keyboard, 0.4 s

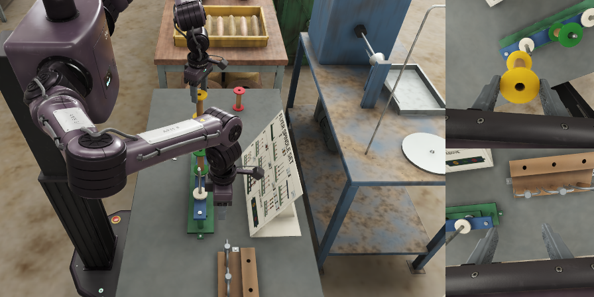R 12 813 577, 0 100 0, 1 0 -100, 62. L -67 768 1007, 0 100 0, -46 0 -89, 54. Base. Camera 1124, 1 72 70, 100 -2 0

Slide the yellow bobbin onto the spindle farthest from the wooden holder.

R> s1 L> d2 f13 s24 x4
